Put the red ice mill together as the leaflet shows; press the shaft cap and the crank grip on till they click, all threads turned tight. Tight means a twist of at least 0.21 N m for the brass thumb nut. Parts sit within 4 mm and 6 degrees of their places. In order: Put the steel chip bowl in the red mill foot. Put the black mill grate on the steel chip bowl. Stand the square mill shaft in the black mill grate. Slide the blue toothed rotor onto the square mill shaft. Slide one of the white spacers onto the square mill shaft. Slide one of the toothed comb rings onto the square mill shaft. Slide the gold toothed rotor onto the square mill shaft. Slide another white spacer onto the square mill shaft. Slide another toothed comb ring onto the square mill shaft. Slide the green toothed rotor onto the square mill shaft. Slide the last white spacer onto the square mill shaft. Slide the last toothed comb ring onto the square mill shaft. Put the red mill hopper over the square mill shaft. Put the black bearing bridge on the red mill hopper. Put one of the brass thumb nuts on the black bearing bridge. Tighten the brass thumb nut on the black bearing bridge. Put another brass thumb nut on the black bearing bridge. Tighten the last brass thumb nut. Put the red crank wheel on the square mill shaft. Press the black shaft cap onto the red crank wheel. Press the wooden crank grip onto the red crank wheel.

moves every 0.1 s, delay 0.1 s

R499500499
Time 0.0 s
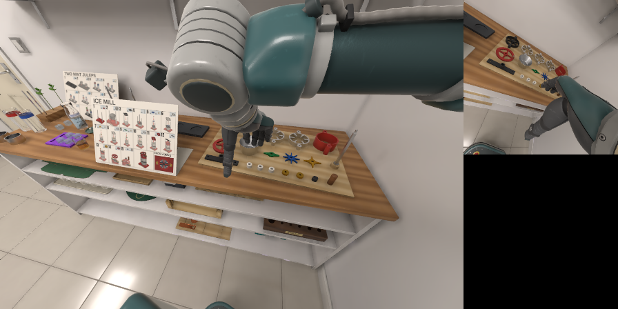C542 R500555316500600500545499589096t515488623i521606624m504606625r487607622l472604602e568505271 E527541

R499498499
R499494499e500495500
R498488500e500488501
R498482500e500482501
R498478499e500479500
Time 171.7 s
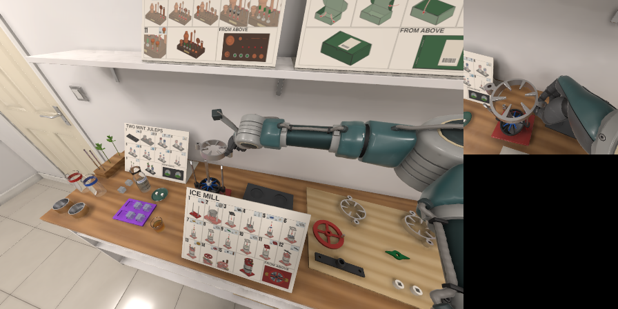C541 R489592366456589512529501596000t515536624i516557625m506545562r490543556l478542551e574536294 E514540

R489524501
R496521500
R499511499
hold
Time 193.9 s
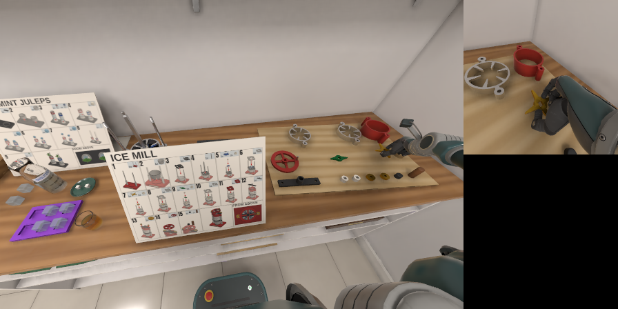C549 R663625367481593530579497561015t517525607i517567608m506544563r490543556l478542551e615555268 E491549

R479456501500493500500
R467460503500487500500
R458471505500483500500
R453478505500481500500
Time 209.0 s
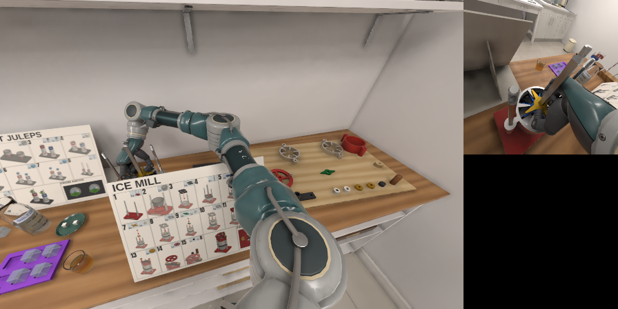C541 R413604345523596483442500419016t517526606i517567608m506545562r490543556l478542551e489559347 E440540

Rt500498500i500502500
Rt500497500i500502500
Rt500497500i500503500
Rt500497500i500504500m500499502r500499502l500499501
Rm500499506l500498503
Rr500498506l501498506
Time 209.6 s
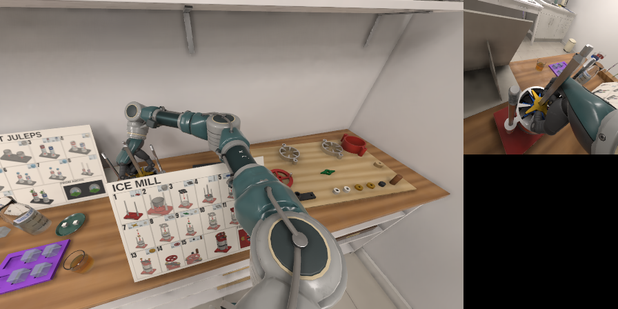C541 R414604345523596483442500419022t517521607i517572608m506545563r490542557l478542552e489559347 E440540

Rm500500506r500499504l500499504
R500493499m500500506l500500502
R500484499m500499505r500500502l500500502
R501471498
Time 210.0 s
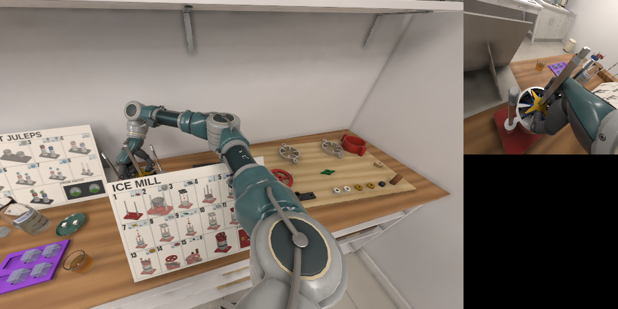C541 R413603346523596483442500419023t517521607i517573608m506544572r490541562l478540556e489559347 E440540

R501459498m500500502r500500502
R501451498m500500501r500500502l501500501e495480498
R500449498r500500502e495477496
R502449500500502500500e494477497
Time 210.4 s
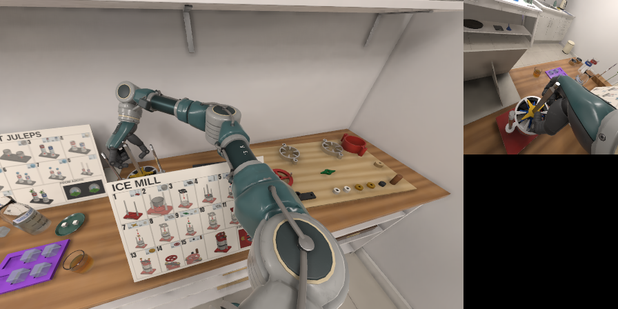C541 R414586345523596483442500419023t517521607i517573608m506544574r490541564l478540558e488553346 E440540

R504449503500504500500r500499501l500499501e495478497
R508455509500509500500e502482499
R511462515499514500500e509486501
R513473520499518500500e514490504
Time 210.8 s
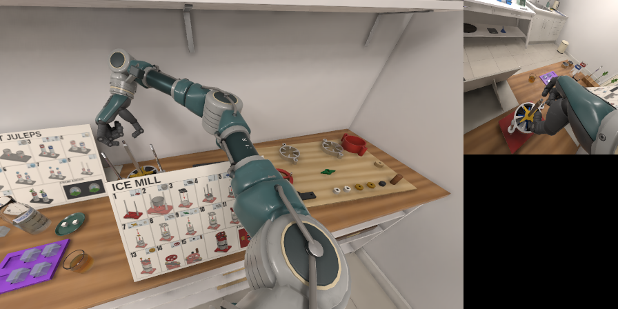C541 R415566348521596481435499424023t517521607i517573608m506544574r490540566l478539559e488544346 E440540

R514482521499519499500
R514489521500519499500
R513493520500518500500
R512496517500516500500
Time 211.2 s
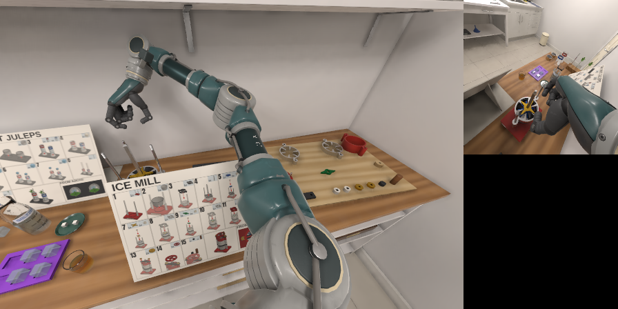C541 R420560357516595474417499444023t517521607i517573608m506544574r490540566l478539559e496541347 E440540

R509499513499512500500
R506500508500508500500
hold
hold
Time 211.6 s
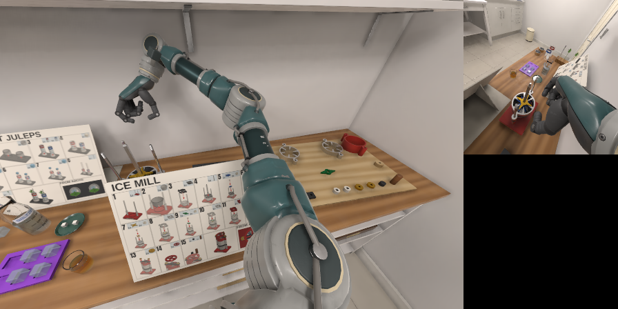C541 R423559363511595472409498458023t517521607i517573608m506544574r490540566l478539559e502542348 E440540

hold
hold
R501499498 B500501496
B502503486
B504505472
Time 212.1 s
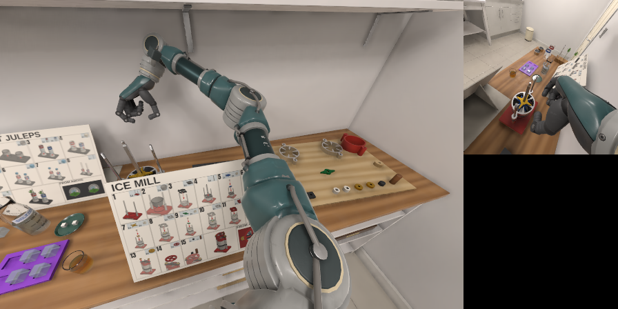C541 R423559363511595472409498458023t517521607i517573608m506544574r490540566l478539559e502542348 E440540

B505508457
B507510444
B508512433
B510513426
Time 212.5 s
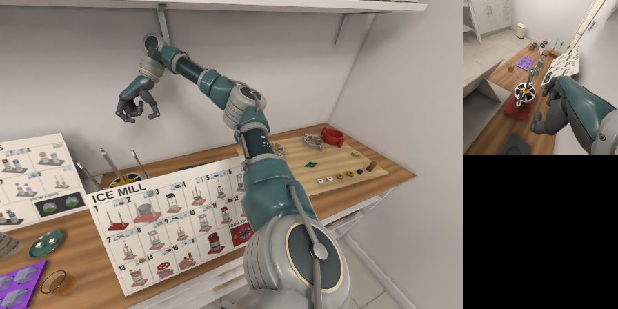C541 R423559363511595472409498458023t517521607i517573608m506544574r490540566l478539559e500542349 E440540

B510514423
B510514423
B509514426
B509513431
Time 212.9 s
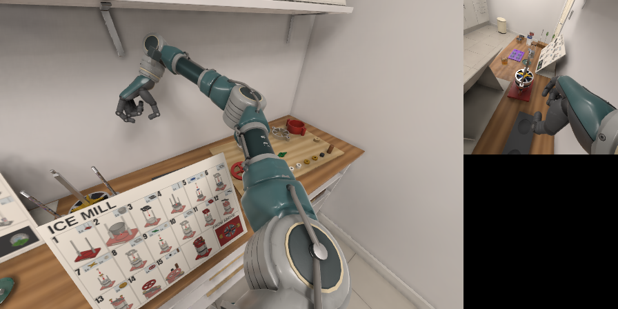C541 R423559363511595472409498458023t517521607i517573608m506544574r490540566l478539559e500542349 E440540

B508511440
B506508452
B504506467
B502503482
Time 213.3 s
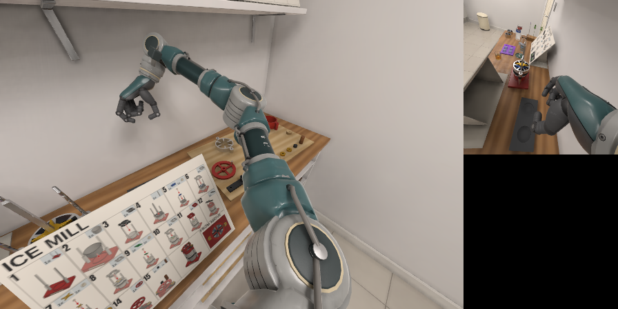C541 R423559363511595472409498458023t517521607i517573608m506544574r490540566l478539559e502542349 E440540

B501502491
B500503487
B500506473
B500510456
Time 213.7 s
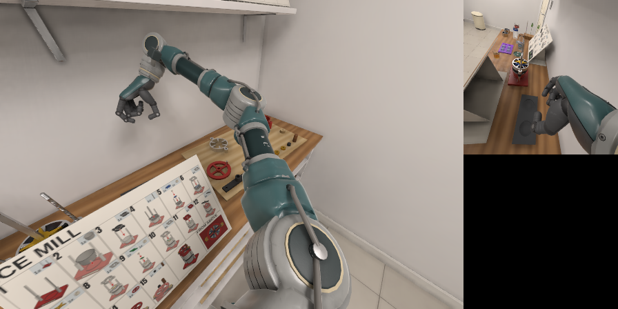C541 R423559363512595472409498458023t517521607i517573608m506544574r490540566l478539559e502542348 E440540

B501513443
B501515433
B502517427
B502518424
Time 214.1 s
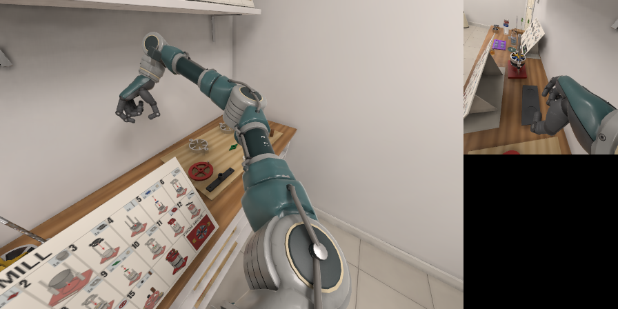C541 R423559363511595472409498458023t517521607i517573608m506544574r490540566l478539559e500542349 E440540

B502518423
B501517426
B501515431
B501513441
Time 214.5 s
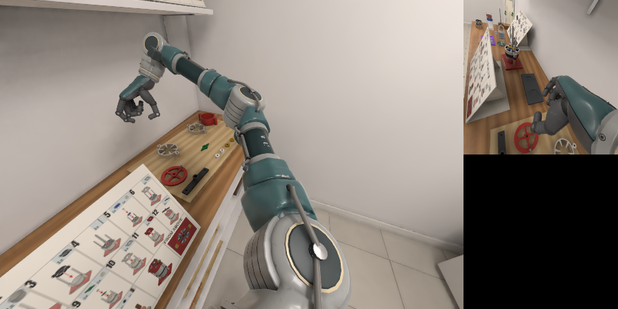C541 R423559363511595472409498458023t517521607i517573608m506544574r490540566l478539559e500542349 E440540

B501510452
B501508467
B500504482
hold
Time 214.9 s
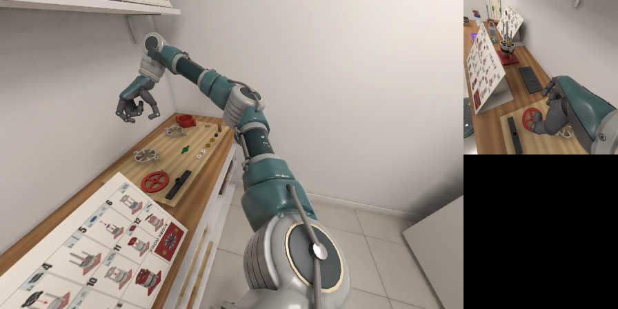C541 R423559363511595472409498458023t517521607i517573608m506544574r490540566l478539559e502542349 E440540

hold
hold
hold
hold
E507499
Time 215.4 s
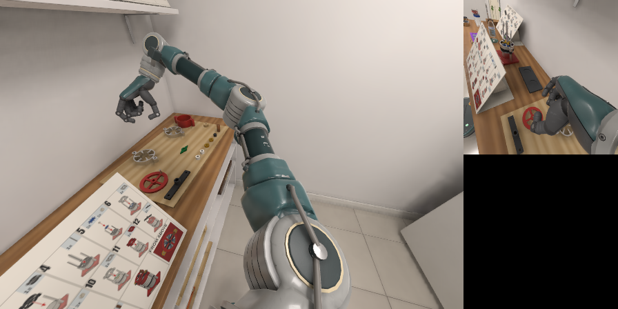C541 R423559363511595472409498458023t517521607i517573608m506544574r490540566l478539559e503542348 E440540

E528498
E560497
E596496
E625495
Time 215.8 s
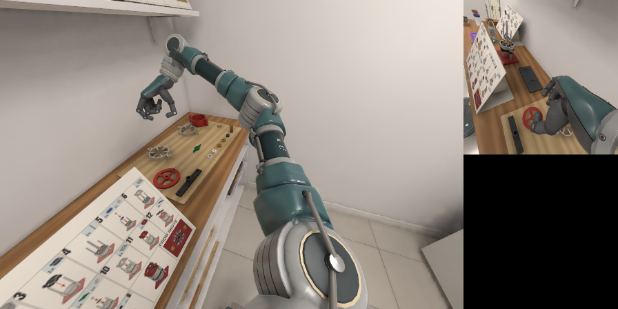C540 R442559371508595471404498470023t517521607i517573608m506544574r490540566l478539559e519542346 E447540

E644494
E650493
E642493
E621494
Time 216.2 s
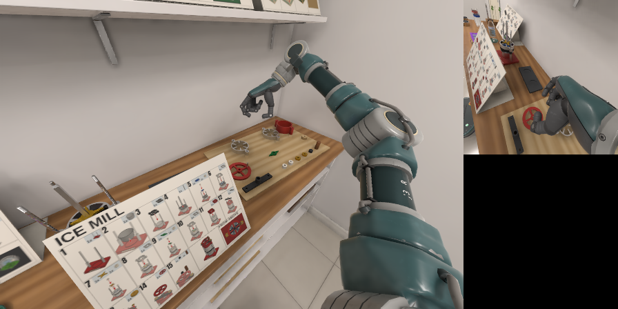C539 R528560377490595471404498528023t517521607i517573608m506544574r490540566l478539559e579543314 E481538

E589496
hold
hold
hold
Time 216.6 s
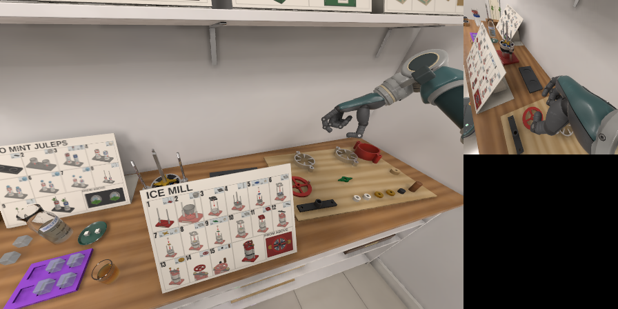C538 R579560355480595477420498561023t517521607i517573608m506544574r490540566l478539559e604543278 E502537

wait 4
Ri499500500
Rt500497506i498504507
Rt501488514i498516515
Rt502477516i499526514
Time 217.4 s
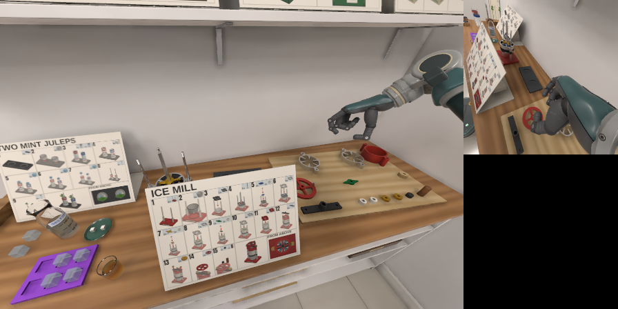C538 R582560354480595477421498562024t517520608i516575610m506544574r490540566l478539559e605543277 E503537

Rt501472510i501525507
Rt498480503i501514501
Rt497491499i501505499
Rt497497499i500501500
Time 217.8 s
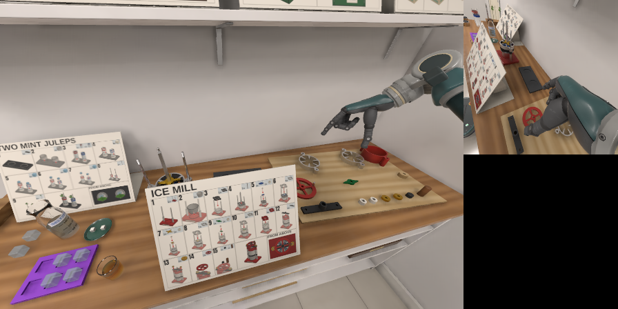C538 R581560354480595477421498562068t518491624i515605624m506544574r490540566l478539559e605543277 E503537

hold
hold
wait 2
R501499500500503500500t500508501i500497501
R504499501500507500500t500514502i500491502
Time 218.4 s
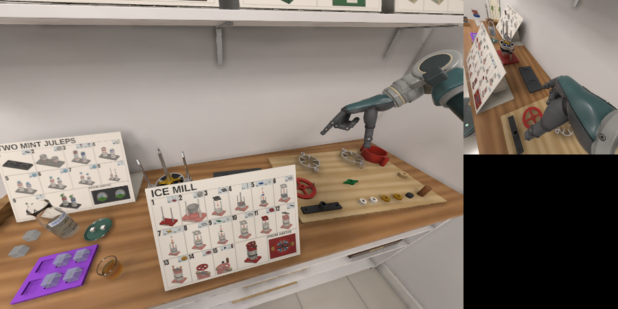C538 R581560354480595477421498562072t515488623i515606624m506544574r490540566l478539559e605543277 E503537

R507500501500512501500t500515501i500487501
R509501502500516501500t500512500i500486500
R512503502500518501500t500510500i500489500
R512503503500519501500t500512500i500488500
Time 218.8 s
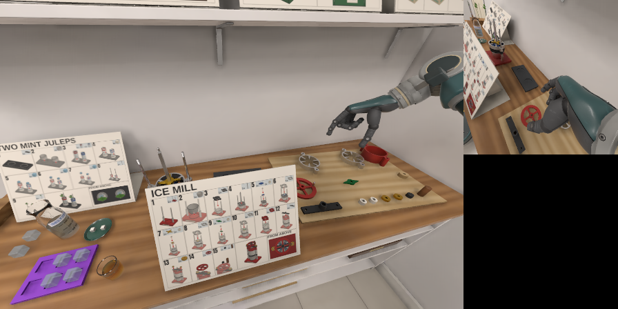C538 R584561355476595480432498573048t515504625i516592625m506544574r490540566l478539559e607544273 E503537

R513506503500519501500t500514500i500487500
R514509502500519500500t500511500i500488500
R517514501500519500500t500505500
R518516501500519501500t500502499m500500499l501500499
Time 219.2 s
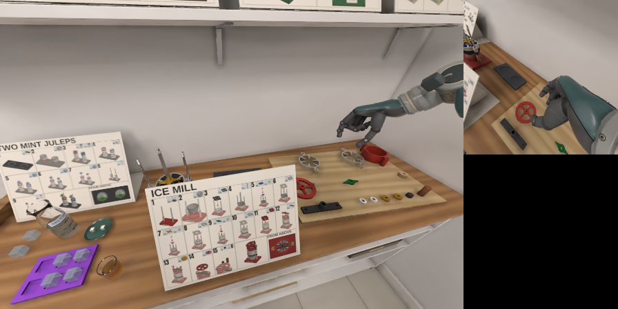C538 R590563357470595487453498588026t515519625i515576625m506544574r490540566l478539559e611546267 E503537

R519519500500519501500t500499500m500500501l501500500
R519520500500518501500t500499500m500500501
R521522499500518501500t500503499i500495499m500500499e507505480
R522523499500519501500t500502500i500498500m500500499
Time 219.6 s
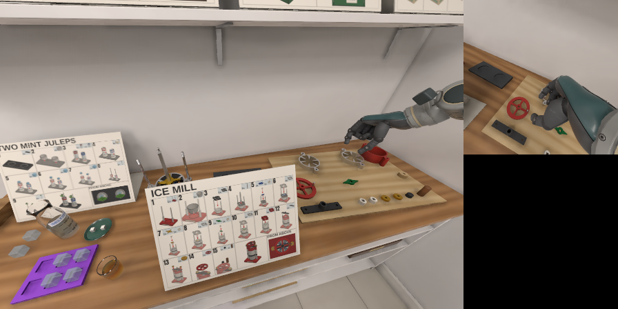C538 R598571358466594495478497598024t515520624i516573625m506543575r490540566l479539559e615550259 E503537

R524524498500519500500t500502500i500498500
R525526498500519500500t500506499i500495499m500500499r500501498l500501499
R525529497501519500500t500499500i499500500m500500501r500501500l500501500
R526531495501519501500t500503500i500496500m500501500
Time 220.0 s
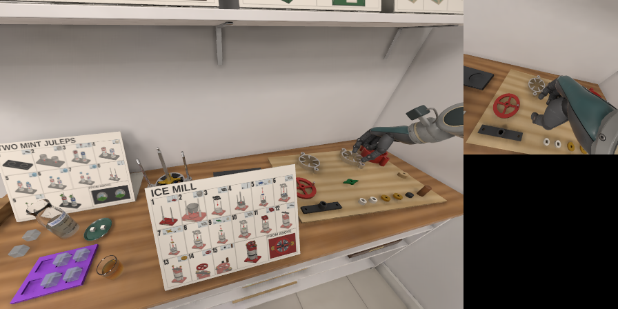C538 R608581358465594504505498600018t515523624i516570625m506543573r490540565l479539559e617552252 E503537

R526534493501519501500t500498501i500502501m500500501r500500501l500500501
R526537492500519500500t500503500i500497500l500499500
R525541490500519500500t500499500i500502500m500500501l500499500
R525543488501518500500
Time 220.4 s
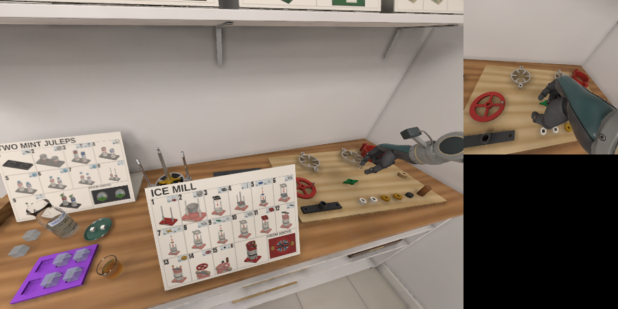C538 R619596357466593514532497595017t515524624i516569625m506543574r490541566l479539559e619555245 E503537

R523544487501517500500
R520542489500515500500
R513540492500511500500i499500500
R508536496500507500500
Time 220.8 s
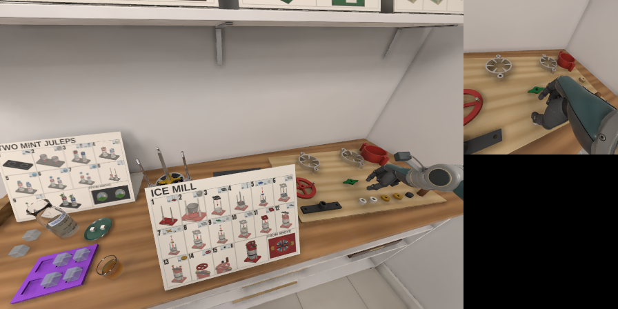C538 R629613353470593522553497585018t515523624i516570625m506544574r490541566l479539559e620558240 E503537

R503530498
R500522499
R499512499
hold
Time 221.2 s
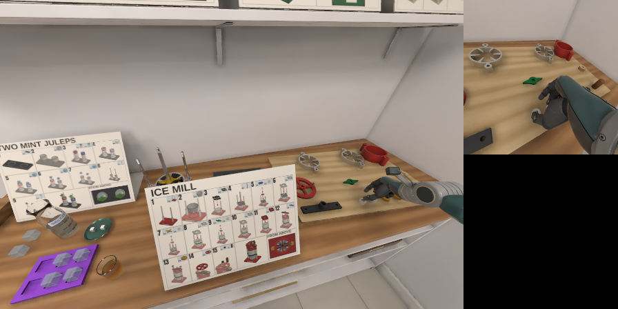C538 R632626352471593524558497581018t515523624i515570625m506544574r490541566l479539559e620560241 E503537

R498499499
hold
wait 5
R498498500
hold
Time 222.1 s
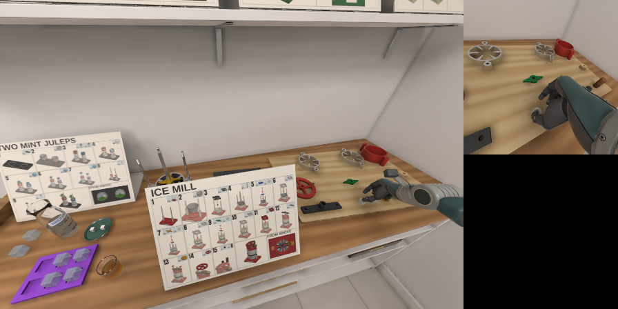C538 R632628352471593524558497581018t515523624i515570625m506544574r490541566l479539559e620560242 E503537

hold
hold
R498505495501501500500
R499511492
R499515492501501499500
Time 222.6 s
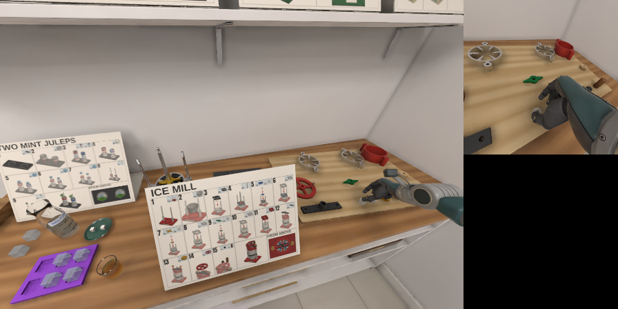C538 R632628352471593525559497581018t515523624i515570625m506544574r490541566l479539559e620560241 E503537

R499513496e500500504
R498508499e500498506
Re499500504
R498499499
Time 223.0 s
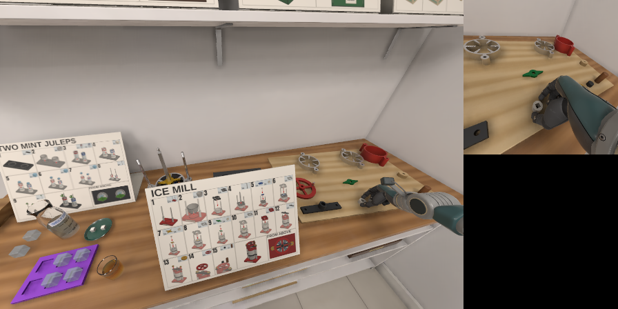C538 R632634350472593525559496580018t515523624i515570625m506544574r490541566l479539559e620560242 E503537

Rt500502500i500497500
Rt500504500i500495500
Ri500495500
Rt500504500i500495500
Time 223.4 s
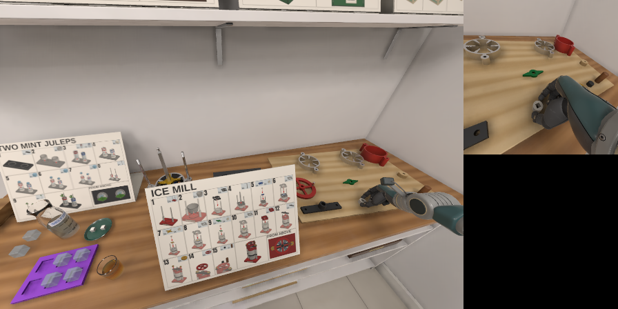C538 R632634350472593525559496580016t515525624i515568625m506544574r490541566l479539559e620561242 E503537

Rt500503500i501495500
Rt500503500i501494500
Ri501496499
Rt500507498i500493497m500500497r500500498l500501498
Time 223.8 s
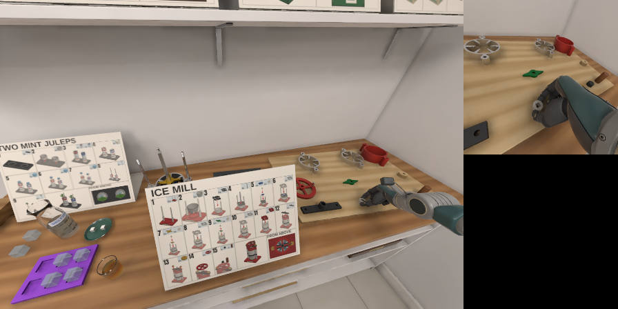C538 R632634350472593526559496580011t515527624i516564626m506544574r490541566l479539559e620561242 E503537

Rt501511497i501490496r500500497l501500497
R498500499m500500497l501501497
Rt501512497i502490497m500500497r500500497l501501497
Rm500500497r500500497
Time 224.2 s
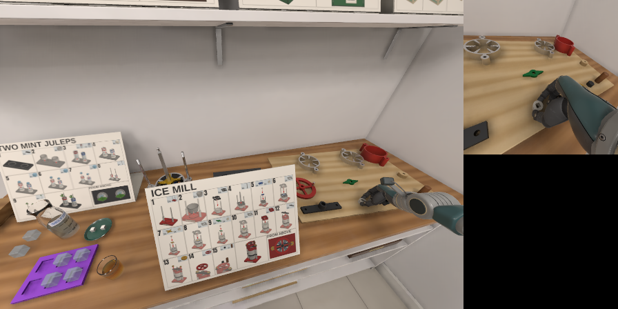C538 R632634350472593526559496580010t515528624i515562625m506544572r490541563l479539557e620561242 E503537

Rm500500497l500500498
R499500499m500500497r500500497l500500498
hold
Rm500500497r500501497l500501498
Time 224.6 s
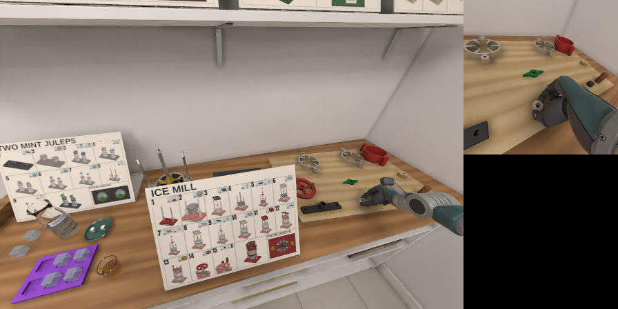C538 R632634350472593526559496580010t515528624i516562625m507544568r490540560l479540554e620561242 E503537

hold
R498497499m500500497l500501498
R498494499r499501499
R498487499
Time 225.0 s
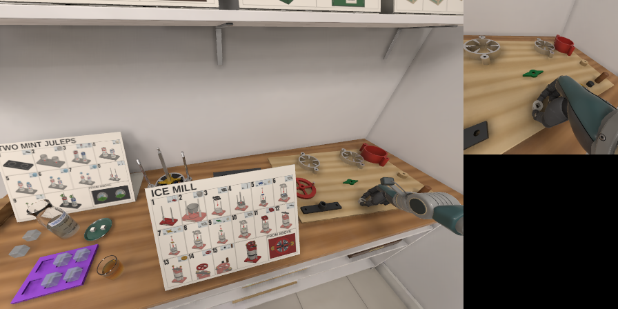C538 R632634350472593525559496580010t516528624i516563625m507544564r490541557l478541551e620561242 E503537

R498482499m500501499
R498480499r500501499
R499483499
R499489499
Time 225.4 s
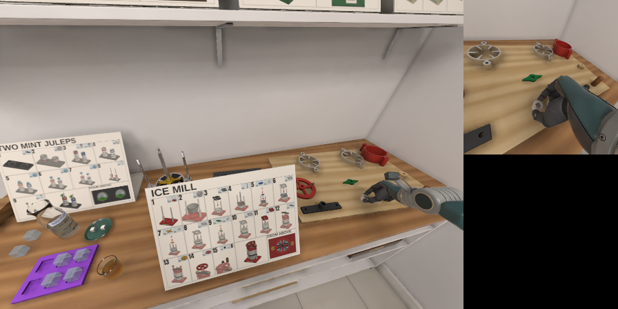C538 R632627350472593526559496580010t516528624i516563625m507545563r490542556l478541551e620560240 E503537

hold
hold
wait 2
R498488499
R496477499
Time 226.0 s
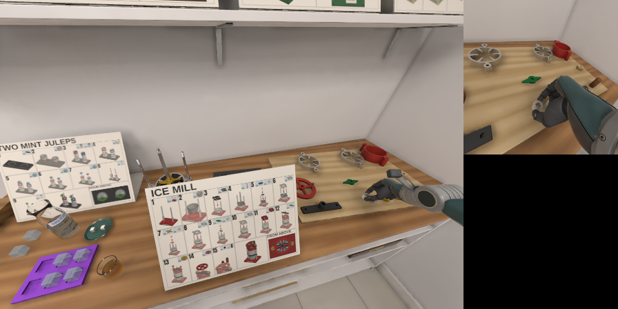C538 R632626350472593526559496580010t516528624i516563625m507545563r490543556l478541551e620559239 E503537

R488465500500499500500
R478460501
R465461502500499500500
R455467503500498500500
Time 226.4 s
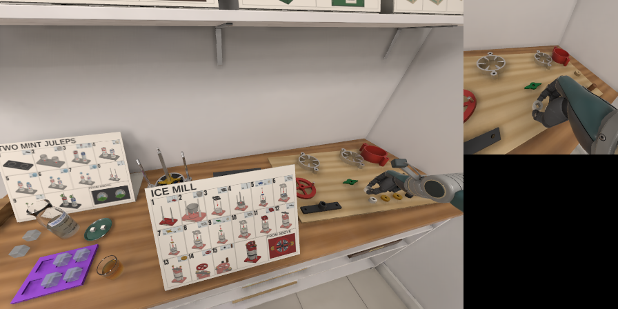C538 R628614351472593525559496581010t516528624i516562625m507545563r490543556l478541551e620558236 E503537

R449473504
R448474505499498500500
R447475506499498501500
R447475506499498501500t502512497e498494517
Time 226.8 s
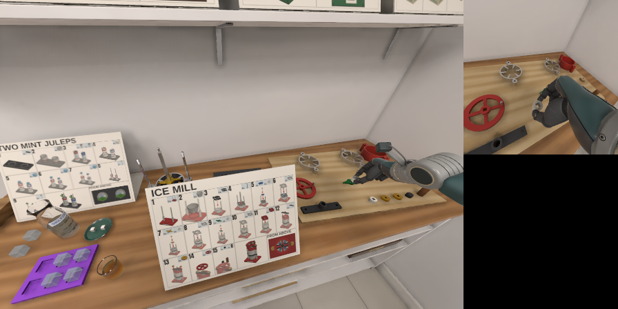C538 R609602352471593525557496582010t516528624i516562625m507545563r490543556l478541551e620557238 E503537

R447476506500498500500
R446476506500498500500
R446479507
R446478509e492490530
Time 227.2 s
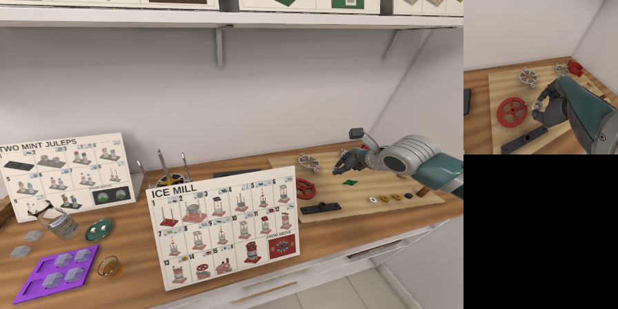C538 R587593355470593523555496583010t516529624i516563625m507545563r490543556l478541551e619556246 E503537

R446480510500499500500e490486533
R446480510500498500500
R445482509
R445482509499499501500
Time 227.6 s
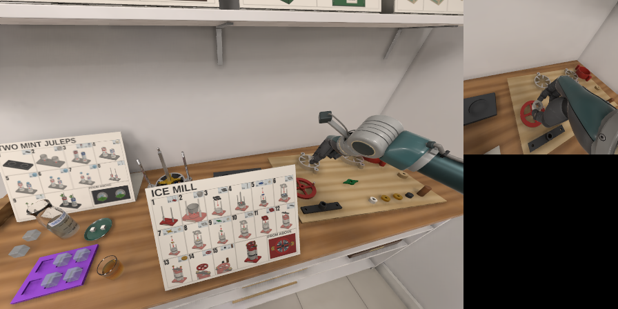C538 R566584359470593523554497584010t517529624i516563625m507545563r490543556l478541551e615550260 E503537

R444482507e479487538
R444482504500499500500e477483535
R444483500500498500500
R444483497
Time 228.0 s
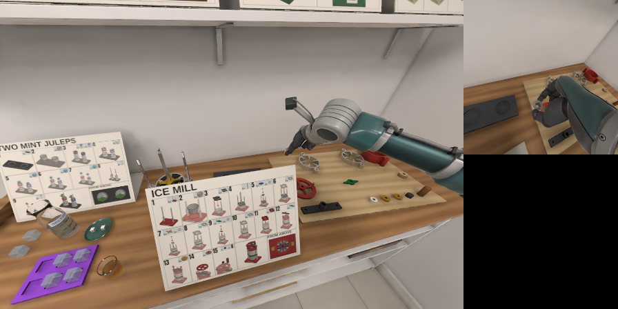C538 R543577362469593522553498585010t517529624i516563625m507545563r490543556l478541551e606545275 E503537

R444483494
R444484491
R445485488500499500500e470483525
R446486485e467481523
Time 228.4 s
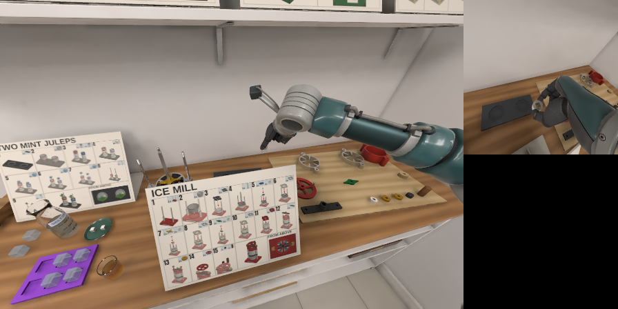C538 R521570360469593521552498586010t517529624i516563625m507545563r490543556l478541551e594539288 E503537

R446485484500499500500e465482522
R445486484e461484522
R444487486499499501500e458486521
R444488487e455486519
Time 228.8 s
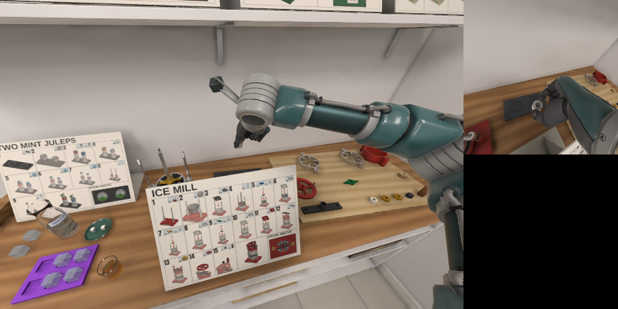C538 R499564354469593521551498586010t517529624i516563625m507545563r490543556l478541551e580531297 E503537

R444489489500499500500e453486516
R443489491e450487514
R442491493500499500500e448490512
R443491495e448492509
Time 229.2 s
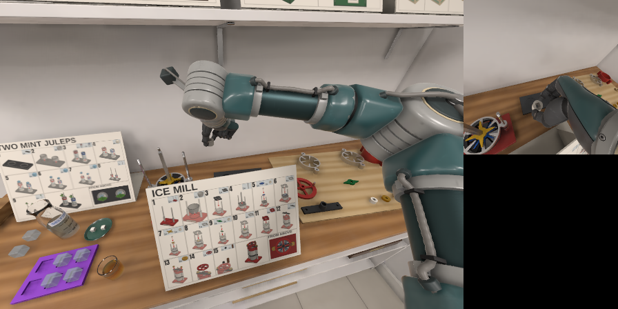C538 R477560350468593520550498587010t517529624i516563625m507545563r490543556l478541551e560525304 E503537

R443492496500499501500e448493505
R443492497
R444496497500499500500e446492497
R449500497500499500500e452489492
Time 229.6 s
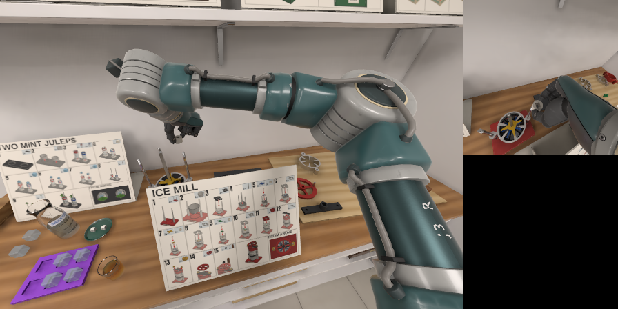C538 R454556349468593520549499587010t517529624i516563625m507545563r490543556l478541551e538522306 E503537

R467509498e469496495
R486515499
R498513500
hold
